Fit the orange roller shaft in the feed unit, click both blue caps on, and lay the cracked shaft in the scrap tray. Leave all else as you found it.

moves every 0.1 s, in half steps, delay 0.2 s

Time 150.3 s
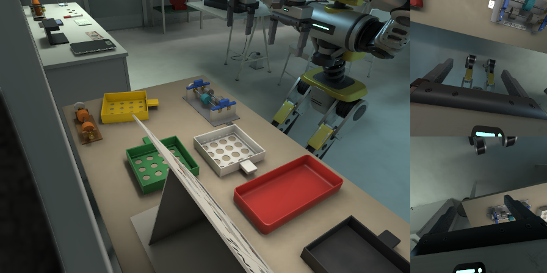C538 R535577520500600500551500414110e535534592 L564573457500600500448500586110e623531417

hold
B504500500
B513500500
B525500501
B538500502
B549500502
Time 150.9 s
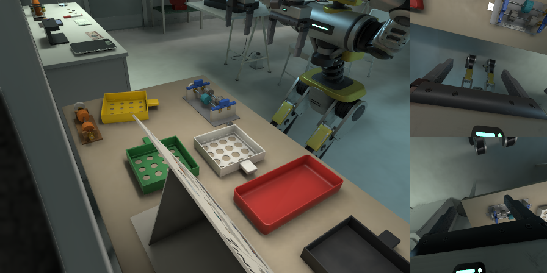C538 R532577519500600500552500414110e533534591 L561573455500600500448500586110e621531416

B557500502
B562500502
B565500502
B564500502
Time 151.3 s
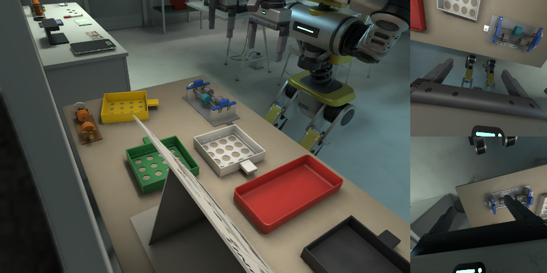C538 R516577509500600500552500415110e516534580 L546573445500600500448500585110e605531406

B561500502
B555500502
B547500502
B537500501
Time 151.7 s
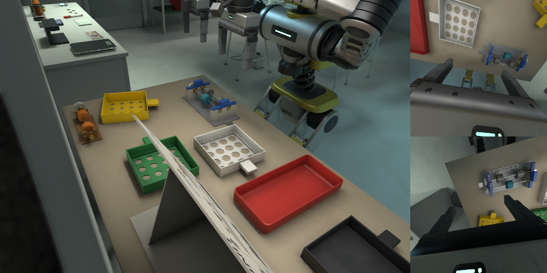C538 R490577492500600500553500415110e492534565 L520574429500600500447500585110e583531392

B525500501
B512500500
hold
hold
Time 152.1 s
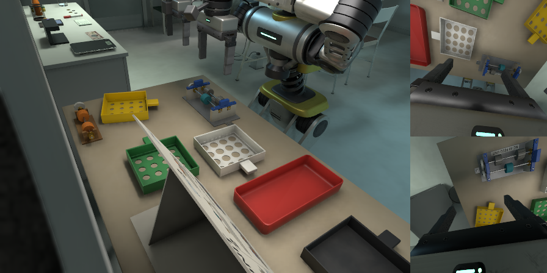C538 R478578484500600500553500415110e478534556 L508574421500600500447500585110e569531383

hold
hold
hold
hold
R510506491500512500500 L506502484500496500500
